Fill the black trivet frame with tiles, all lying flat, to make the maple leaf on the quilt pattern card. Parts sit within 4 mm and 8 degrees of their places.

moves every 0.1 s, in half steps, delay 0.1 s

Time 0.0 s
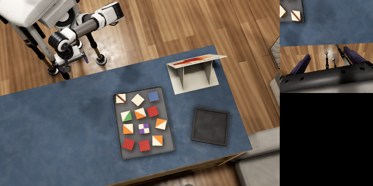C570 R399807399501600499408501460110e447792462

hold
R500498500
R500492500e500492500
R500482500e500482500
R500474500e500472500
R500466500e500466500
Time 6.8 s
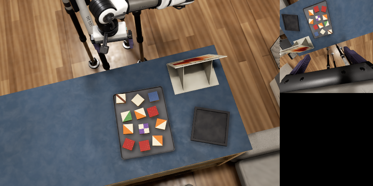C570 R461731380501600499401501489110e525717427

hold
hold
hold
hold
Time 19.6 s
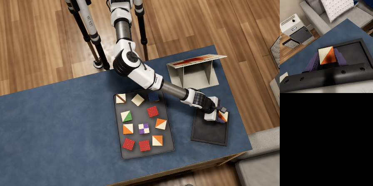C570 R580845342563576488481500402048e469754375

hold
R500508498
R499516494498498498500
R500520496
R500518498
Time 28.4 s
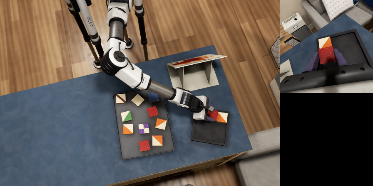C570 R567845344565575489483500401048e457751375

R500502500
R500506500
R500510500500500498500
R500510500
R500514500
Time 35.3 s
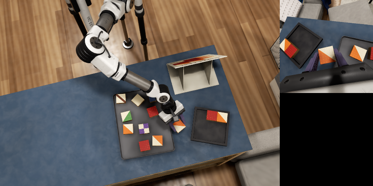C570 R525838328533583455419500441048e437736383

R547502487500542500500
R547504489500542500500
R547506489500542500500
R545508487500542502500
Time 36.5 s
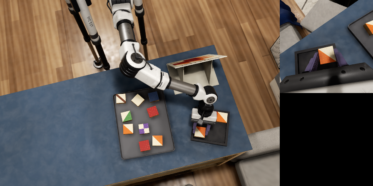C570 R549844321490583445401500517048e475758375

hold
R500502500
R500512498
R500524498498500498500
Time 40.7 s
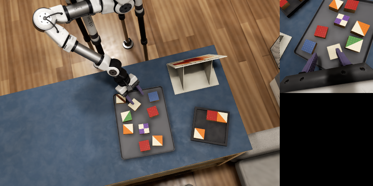C570 R473846368541583462431500427060e382746424

R472500461500488500500e519462490
Re510484495
hold
hold
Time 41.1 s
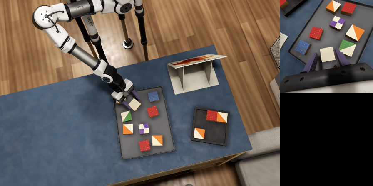C570 R469846362543583465437500423054e385740422

R500500500
hold
hold
R502512498e488530501
R506524495e482556500
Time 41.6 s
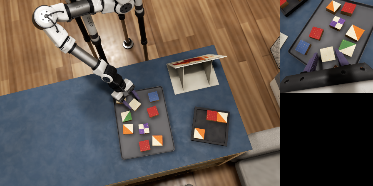C570 R469846362543583465437500423054e385742422

R504528498e482558502
R500522498e490538501
R500516500
R500512500
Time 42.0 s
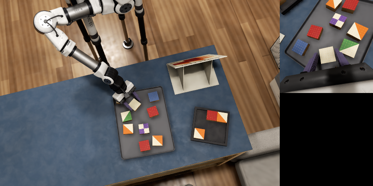C570 R469851361543583465437500423054e382750422

hold
hold
hold
R500500500500500500483
hold
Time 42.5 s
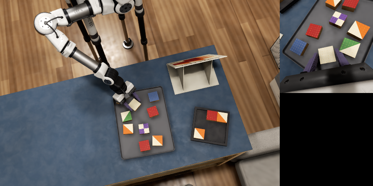C570 R469852362543583465437500423054e382751422

hold
hold
hold
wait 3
R500472500
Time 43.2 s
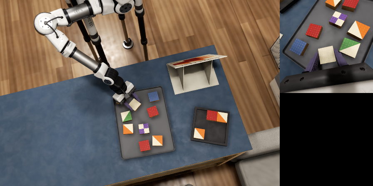C570 R469852361543583465437500423048e382751422

R506448497e509454507
R537444486500494500500e518468484
R571460472500490500500e531492450
R600472459500486500500e550502420
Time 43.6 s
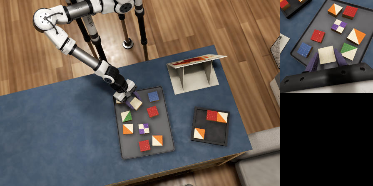C570 R474843360544583466438500421048e383745422

R610478454500484500500e563502411
R614484454500484498500e571506410
R614488456500484498500e573510416
R614490454500484500500
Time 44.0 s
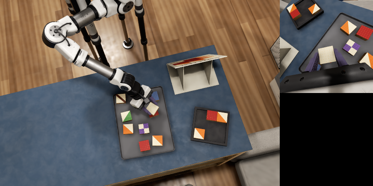C570 R495839351547583471447500415048e395746405

R614492454500484500500
R614496454500486500500
R614498454500486500500
R612500454500484500500
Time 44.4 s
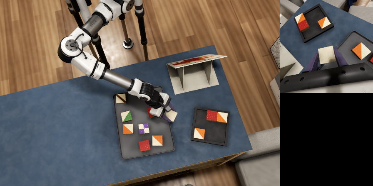C570 R521838340550583477458500409048e416752387

R612502454500484500500
R612504454500484498500
R614504454498486498500
R612508454498486500500
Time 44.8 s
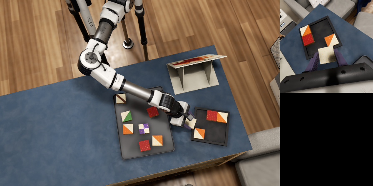C570 R544839331553583483468501405048e435761377

R612510454498484500500
R611516452500484500500
R608520452500486498500
R586524463498488498500
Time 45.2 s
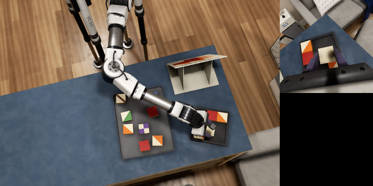C570 R567842321554583489479501402048e459773373

R561524473498492500500
R531514485498496500500
R511504493
hold
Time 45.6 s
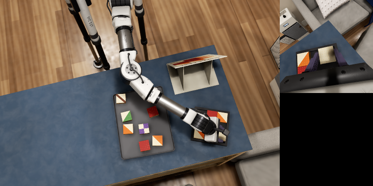C570 R575845318555583491483500401048e470778374

hold
hold
R500512498498500500500
R500522496
R500526498498500500500
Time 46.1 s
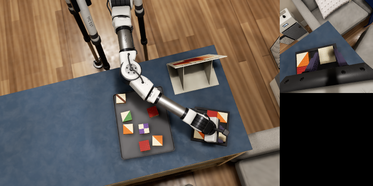C570 R575846317555583490483499401048e471779374

R500520498
R502514498
R502508496500500500514
R502504496500500500512
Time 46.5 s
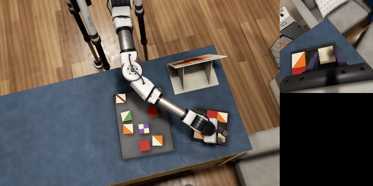C570 R575850317555583489483499401048e471780375

hold
hold
hold
hold
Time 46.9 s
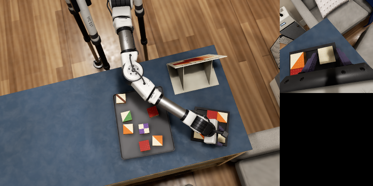C570 R575850316555583490483499401060e472781375

hold
hold
R500482500
R496464500
R468456497500498498500
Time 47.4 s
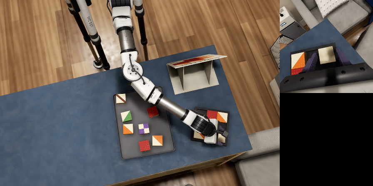C570 R576848317555583489483499401060e472780375

R435462497500496496500
R407470496499494494500
R397476497499494494500
R393484497501494494500
